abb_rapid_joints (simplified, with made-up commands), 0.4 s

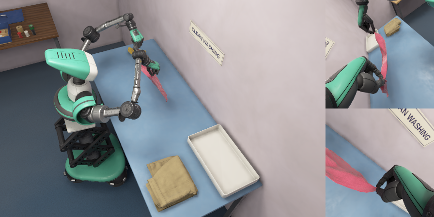R joints 125 41 -74 94 86 -101 50, 510 -136 1200, -8 -1 -100, 100 3 -8, 0, tips 13 43 122, 17 54 124, 7 45 63, -10 43 56, -22 42 51. L joints 131 44 -89 74 132 -89 -39, 512 160 1201, 1 0 -100, -18 98 0, 0, tips 16 -42 123, 17 -55 124, 6 -45 63, -10 -43 56, -22 -42 51. Torso joints 205. Base. Camera 43 -1249 2320, 28 57 -77, 91 -42 2
T_ROB_R: MoveAbsJ [124.9,40.6,-73.8,93.9,85.6,-101.1,50.4], v10, fine, tool0;
T_ROB_R: g_MoveTo 0.0;
T_ROB_R: Set_thumb [13.5,43.3,121.9];
T_ROB_R: Set_index [16.5,53.6,124.2];
T_ROB_R: Set_middle [6.9,45.2,62.9];
T_ROB_R: Set_ring [-10.5,42.8,55.9];
T_ROB_R: Set_little [-22.1,41.8,50.8];
T_ROB_L: MoveAbsJ [130.5,44.2,-89.0,74.3,131.8,-89.0,-39.5], v10, fine, tool0;
T_ROB_L: g_MoveTo 0.0;
T_ROB_L: Set_thumb [15.7,-41.7,123.0];
T_ROB_L: Set_index [16.5,-55.3,124.4];
T_ROB_L: Set_middle [6.3,-45.3,62.7];
T_ROB_L: Set_ring [-10.0,-42.8,56.0];
T_ROB_L: Set_little [-21.9,-42.1,50.6];
Set_torso [205.0];
Set_base [0.0,0.0,0.0];

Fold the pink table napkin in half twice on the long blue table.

T_ROB_R: MoveAbsJ [123.4,33.7,-75.2,78.1,81.3,-97.6,41.1], v200, fine, tool0;
T_ROB_R: g_MoveTo 0.1;
T_ROB_R: Set_thumb [18.9,70.5,107.2];
T_ROB_R: Set_index [23.0,24.7,107.3];
T_ROB_R: Set_ring [-10.7,43.0,55.8];
T_ROB_R: Set_little [-21.7,41.8,50.7];
T_ROB_L: MoveAbsJ [127.0,31.5,-88.0,50.1,129.4,-94.8,-49.8], v300, fine, tool0;
T_ROB_L: Set_thumb [19.6,-71.7,106.9];
T_ROB_L: Set_index [22.4,-25.3,107.4];
T_ROB_L: Set_middle [6.3,-44.6,62.8];
T_ROB_L: Set_ring [-10.6,-42.3,55.6];
T_ROB_L: Set_little [-21.5,-42.1,50.5];
Set_base [0.8,-0.1,0.0];
